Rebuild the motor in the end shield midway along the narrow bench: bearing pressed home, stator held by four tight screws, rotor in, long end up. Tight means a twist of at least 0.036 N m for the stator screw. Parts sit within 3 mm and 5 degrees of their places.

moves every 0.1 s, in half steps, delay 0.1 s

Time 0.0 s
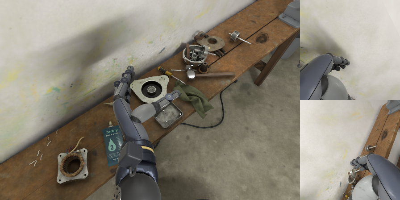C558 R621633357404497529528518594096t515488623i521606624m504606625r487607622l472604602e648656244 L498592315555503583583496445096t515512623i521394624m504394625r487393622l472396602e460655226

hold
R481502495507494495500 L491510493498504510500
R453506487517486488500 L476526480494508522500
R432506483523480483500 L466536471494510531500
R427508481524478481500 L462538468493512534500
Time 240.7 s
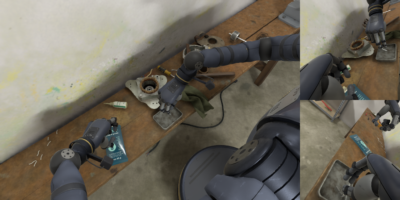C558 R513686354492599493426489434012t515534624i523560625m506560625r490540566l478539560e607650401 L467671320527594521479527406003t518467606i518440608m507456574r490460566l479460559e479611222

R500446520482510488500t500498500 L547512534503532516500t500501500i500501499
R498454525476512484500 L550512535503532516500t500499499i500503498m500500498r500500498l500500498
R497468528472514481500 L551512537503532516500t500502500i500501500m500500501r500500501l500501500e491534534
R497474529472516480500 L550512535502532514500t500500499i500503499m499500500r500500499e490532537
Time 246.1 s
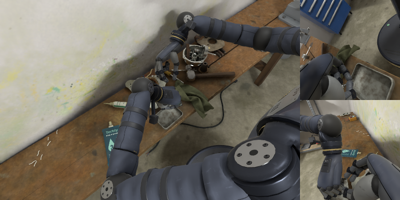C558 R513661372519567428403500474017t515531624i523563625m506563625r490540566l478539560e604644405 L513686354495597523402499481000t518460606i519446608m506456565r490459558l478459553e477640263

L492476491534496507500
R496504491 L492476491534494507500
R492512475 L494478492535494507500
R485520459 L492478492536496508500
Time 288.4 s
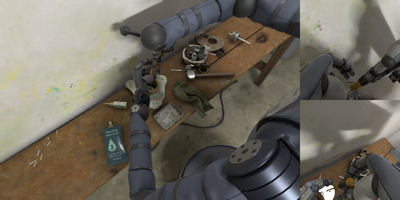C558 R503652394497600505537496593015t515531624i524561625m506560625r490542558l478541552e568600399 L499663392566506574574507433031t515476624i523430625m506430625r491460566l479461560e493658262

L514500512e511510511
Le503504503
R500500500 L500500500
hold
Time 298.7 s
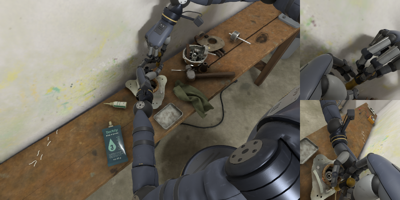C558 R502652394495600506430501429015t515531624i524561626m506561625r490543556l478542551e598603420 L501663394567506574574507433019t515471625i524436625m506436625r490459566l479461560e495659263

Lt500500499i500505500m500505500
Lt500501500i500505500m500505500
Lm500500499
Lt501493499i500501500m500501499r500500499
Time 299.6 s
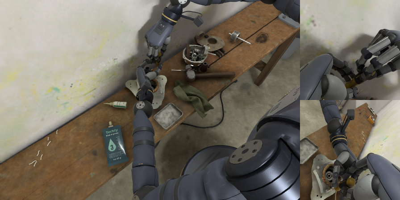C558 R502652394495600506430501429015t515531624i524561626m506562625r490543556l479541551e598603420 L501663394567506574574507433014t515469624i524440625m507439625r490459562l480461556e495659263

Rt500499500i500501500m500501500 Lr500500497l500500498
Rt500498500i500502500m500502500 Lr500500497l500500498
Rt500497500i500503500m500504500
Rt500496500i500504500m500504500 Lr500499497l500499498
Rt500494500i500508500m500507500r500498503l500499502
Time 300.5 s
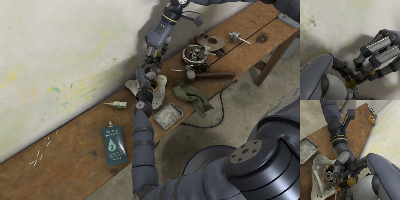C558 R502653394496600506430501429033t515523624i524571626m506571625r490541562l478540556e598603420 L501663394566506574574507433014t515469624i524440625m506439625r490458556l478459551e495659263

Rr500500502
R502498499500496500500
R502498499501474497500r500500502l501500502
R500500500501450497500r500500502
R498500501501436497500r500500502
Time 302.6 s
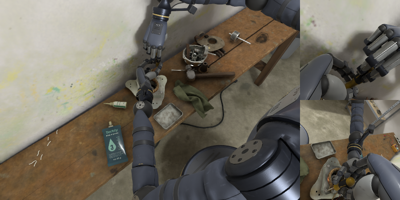C558 R502652394496600505471504404018t515530625i524563626m506564625r490540566l479539559e586604414 L501663394566506574574507433014t515468624i524440625m506439625r490458556l478459551e495659263

Ri500500499
Ri500501499m500495500
Rm500498500
Rt500506499i500496500m500499499r500500499
Rt500507499m500499499r500500497l500500498 Lt500491498i500504499m500505498r500499500
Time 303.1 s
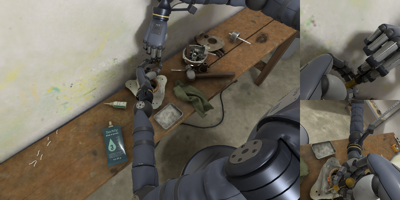C558 R502652394495600505471504404018t515528625i524563625m506560626r490540566l479539559e586604414 L501663394567506574574507433014t515468624i524440625m506439625r490458556l478459551e495659263

Rm500498499 Lt500497499i500501499m500502499
Rt500506498i499496499m500497499r500500497l500500497 Lt500501500i500499500m500499500r500501500
Rt501507498r500500497 Lt500502500i500498500m500498500r500501500
Rt501508498i499495498m500496498r500500497l500500498 Lt500503500i500497500m500497500
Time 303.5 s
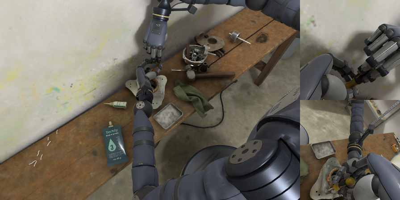C558 R502652394496600505471504404016t515530624i524561626m507560625r490540563l479540556e586604414 L501663394566506574574507433017t515470625i524438625m506438625r490458556l478459551e495659263

Rr500500497l500501498 Lt500504500i500496500m500496500
Rr500500497l500501498 Lt500505500i500494500m500494500r500502502l500501502
Lt500503500r500501506l500502505
Ri499496499r500501498l500501498 Ll500501504
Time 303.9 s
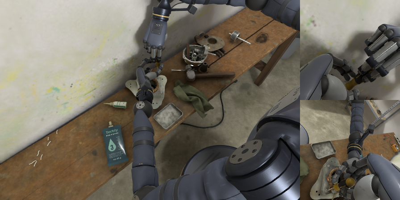C558 R502652394496600505471504404015t515530624i524561625m507560625r490540559l479541554e586604414 L501663394567506574574507433027t515475625i524433625m506432625r490460559l478460554e495659263

Lr500500504
Lr500500502l501500502
Rm499497499r499501499l500500499 Lr500500502
Lr500500502l500500502
R504500498 Lr500500502l500500502
R506500499500508500500r500501499e515494509 Lr500500502
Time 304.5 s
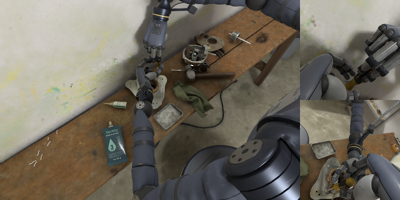C558 R502652394496600505471504404015t515530624i524561625m506560625r490541557l478541552e586604414 L501663394567506574574507433029t515475625i524432625m506431625r490460564l478461558e495659263

R505500502499544503500e541492526
R503500503497580503500
R505502502496592506500r500501499
R504502500494588507500t501509498i499494499
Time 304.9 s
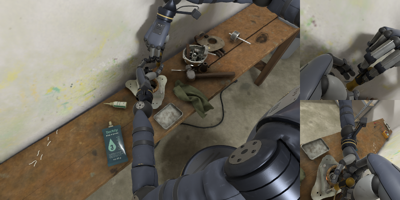C558 R503652395497600506437503423015t515530624i524561625m506560625r490542557l478541552e597602420 L501663394567506574574507433029t515475625i524432625m506431625r490460566l478461559e495659263

R504502498494582507500t501511497i499494498m500496499l500501499e543470519
R502502499496576506500
R501502497497574503500t502511497e515502504
R501502497495578504500m500496498e504532498
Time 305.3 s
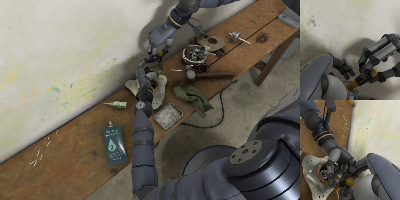C558 R503652394495600506404497471014t514531624i524561625m506560625r490543556l478542551e604598423 L501663394567506574574507433029t515475625i524432625m506431625r490460566l478461559e494659263

R501502497495582504500
R499502498495586504500
R498502496497594503500
R497502497497602503500e431516471
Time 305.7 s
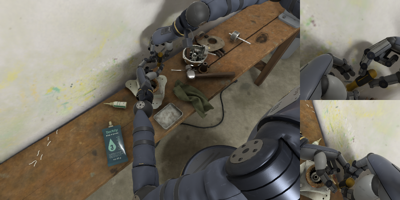C558 R504653394495600505405494531014t514531624i524561625m506559625r490543556l478542551e600604421 L501663394567506574574507433029t515475625i524432625m506431625r490460566l478461559e495659263

R497502497496606506500
R497502497495606504500e415514454
R497502497495606504500
R497502497496606502500e412486442
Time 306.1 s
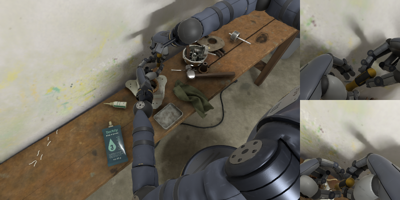C558 R503652393494600505454493589014t515531624i524561625m506560625r490543556l478542551e583607412 L501663394566506574574507433029t515475625i524432625m506431625r490460566l478461559e495659263

R498502496496604502500e417454442
R498502501496592502500e432442449
R502500504498554501500e463456470
R503500507499520498500
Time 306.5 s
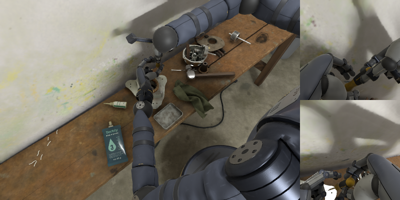C558 R502653393495600506521496598014t515531624i524561625m506560625r490543556l478542551e570598402 L501663394567506574574507433029t515475625i524432625m506431625r490460566l478461559e495659263

Rt503510497m500497499
Rt503508498i499495499m500498500
hold
Rt502507498
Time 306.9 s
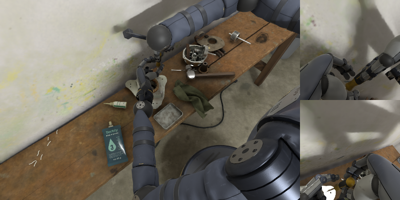C558 R503653394496600506525496597015t515531624i524561625m506560625r490543556l478542551e570597402 L501663394567506574574507433029t515475625i524432625m506431625r490460566l478461559e495659263

Rt502508498i499494498m500497499 Lt500496500i500503500m500503500
Rt501507498m500498499 Lt500494500i500505500m500505500
Ri499495498 Li500505500m500505500
Lt500495500i500505500m500505500
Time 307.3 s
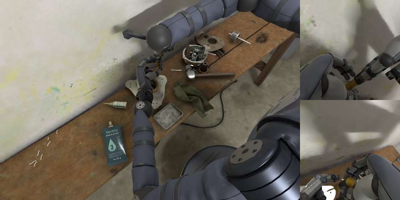C558 R503653394496600506524496597015t515530624i524561625m506560625r490543556l478542551e570597402 L501663394567506574574507433021t515471625i524435625m506435625r490460566l478461559e495659263

Rt502508498 Lt500500499i500505500m500505500
Li500505500m500505500
Lt500501500i500505500m500505500
Lt501495499i499501499m500501499
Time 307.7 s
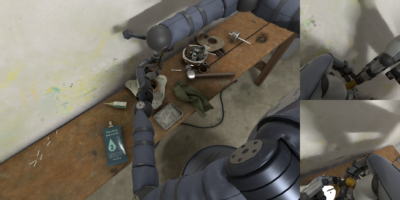C558 R503653394496600506524496597015t515530624i524561625m506560625r490543556l478542551e570597402 L501663394566506575574507433016t515472624i524440626m506440626r490460566l478461559e495659263

Lt501490498i499502499m500502498r500500498l501500499
Rt502509498i499494498 Lt501486496i499503498m500503497r500500497l501500497
Rt501508498i499495498 Li499505498m500505498
Lt501489497r500500497
Lr500500497l500500498
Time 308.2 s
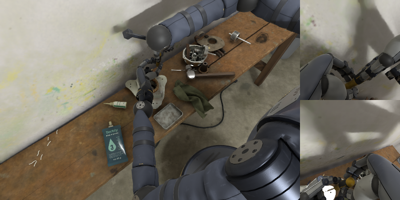C558 R503653394496600506524496597015t515530624i524561625m506560625r490543556l478542551e570597402 L501663394567506574574507433014t515469624i524440625m507440625r490460562l479461556e495659263

Ri499495499 Ll500500498
Lm499505498r500500497l500499498
Rt501506499i499496499
Rt500502500i500498500m500499500 Lr500499497l500499498
Rt500499500i500501500m500501500
Rt500498500i500502500m500502500
Rt500497500i500504500m500504500 Lr500499498l500499498
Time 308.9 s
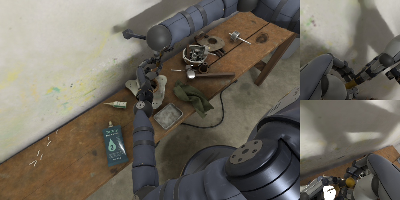C558 R503652394496600506524496597017t515529625i524562625m506561625r490543556l478542551e570597402 L501663394567506574574507433014t515469624i523440625m506440625r490459558l478459553e495659263

Rt500496500i500504500m500505500
Rt500494500i500506500m500509500r500498503l500500502
Rt500496500i500505500r500498506l501498505 Lr499498499
Ri500504500r500498506l501497506
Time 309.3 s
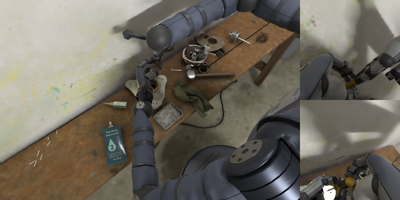C558 R503653394496600506524496597029t515524625i524567625m506568625r490541557l478542552e570597402 L501663394566506574574507433014t515469624i523440625m506440625r490458556l478458551e495659263

Rr500500503l500499503
Rr500500502l500500502
R500498500r500500502l500500502e497490499
R500498500500494500500e501478502
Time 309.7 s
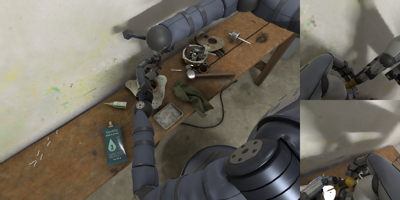C558 R503653394496600505524496597033t515523624i524570625m506571625r490541563l478540557e570596402 L501663394566506574574507433014t515469624i524440625m506440625r490457556l478458551e495659263

R499498498502460499500r500500502e519462518
R501498497503422497500r500500502l501500501
R506500498504402494500r500500502
R506500498504398494500
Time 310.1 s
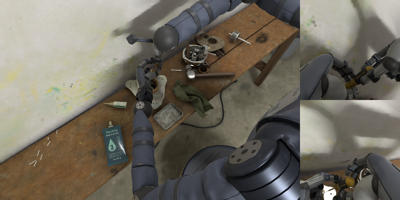C558 R502653394496600506486494599033t515523624i524570625m506571625r490540565l479540559e577590409 L501663394567506574574507433014t515469624i523440625m506440625r490457556l478458551e495659263

R504500498504396494500l500499501
R503500501504396494500
R503498503503396497500e580488540
R503498503503398497500
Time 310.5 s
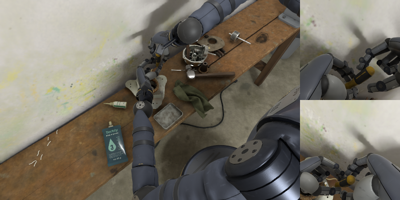C558 R503653393497600506421494561033t515523624i524570625m506571625r490540566l479539560e594587419 L501663394567506574574507433014t515469624i523440625m506440625r490457556l478458551e494659263

R502498504503408497500
R500498504501420497500 Lt500489498
R500500504500428496500
R498500505501432497500
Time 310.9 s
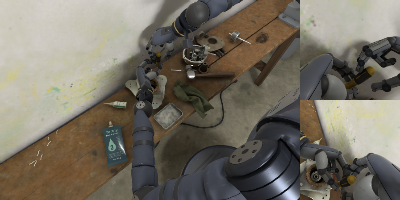C558 R504653394496600506400496500033t515523624i524570625m506571625r490540566l479539560e602585422 L501663394566506574574507433014t515469624i523440625m506440625r490457556l478458551e494659263

R495498504502436499500
R497498503503438497500
R498500501503432497500e487566499 Le500498500
R498500501503424497500e479588492
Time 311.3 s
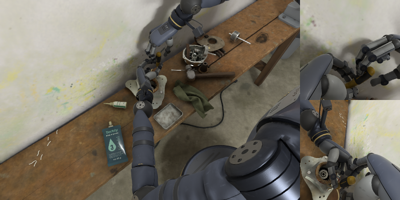C558 R503652395496600506411499454033t515523624i524570625m506571625r490540566l479539560e601593422 L501663394567506574574507433014t515469625i523440625m506440625r490457556l478458551e494659263

R500502504503418497500
R497500503504408494500
R496500500505410496500
R495500493503442497500
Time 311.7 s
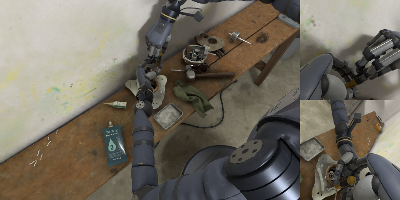C558 R503652395496600505455503411033t515523625i524570625m506571625r490540566l479539560e589603416 L501663394566506574574507433014t515469625i524440625m506440625r490457556l478458551e494659263

R498500494
R501500497
hold
R500500500
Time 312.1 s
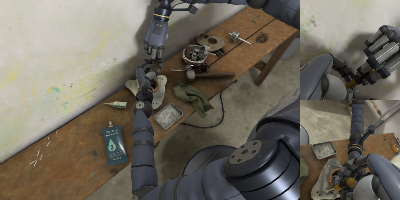C558 R503652394496600505471504404033t515523624i524570625m506571625r490540566l479539560e586603414 L501663394567506574574507433014t515469625i524440625m506440625r490457556l478458551e494659263

hold
Rt500501500
R498498501t501506499i499498500m500498500r500500499l500500499
R497498503t500502500r499500500l501500500
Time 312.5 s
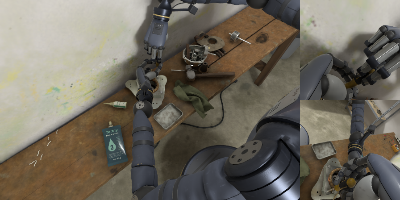C558 R503652394496600505471504404032t515523624i524570625m506571625r490540566l479539560e586603414 L501663394567506574574507433014t515469625i524440625m506440625r490457556l478458551e494659263

Rt500504499r500500499
R498500501t500499500r500500501
Rm500499500
Lt499489497
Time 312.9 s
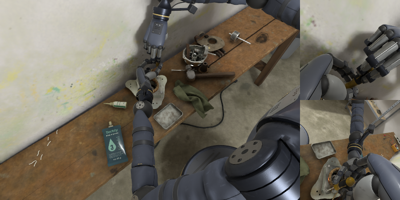C558 R502652394496600505471504404028t515526624i523568625m506569625r490540566l479539560e586603414 L501663394567506574574507433014t515469625i524440625m506440625r490457556l478458551e494659263

Rt500503500i500495500m500495500
hold
Ri500495500m500495500
Rt500503500i500495500m500495500
Rt500503500i500495500m500495500
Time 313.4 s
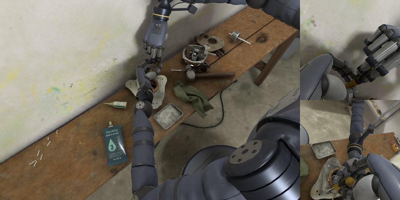C558 R502652394496600505471504404020t515529624i523564625m506563625r490540566l479539560e586603414 L501663394567506574574507433014t514469625i523440625m506440625r490457556l478458551e494659263

Ri501500500m500495500
Rt500498500m500495500
Rt500502499i500496499m500499499r500500499
Rt500507498i499494499m500497498r500500497l500500498
Rt500506499m500498498l500500497
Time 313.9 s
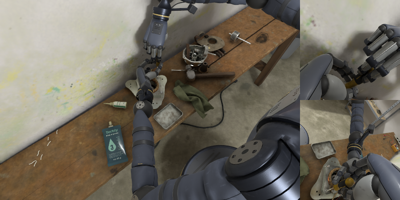C558 R502652394496600505471504404016t515529624i524561626m506560626r490540566l479539560e586603414 L501663394567506574574507433014t514469625i524440625m506440625r490457556l478458551e494659263

Rt500507499m500497499r500500497
Rr500500497l501500497 Lt500492497i500503499m500504498
Ri499495498m500496498r500500497 Lt500498500i500501500m500501500
Rr500500497l501501498 Lt500501500i500499500m500499500
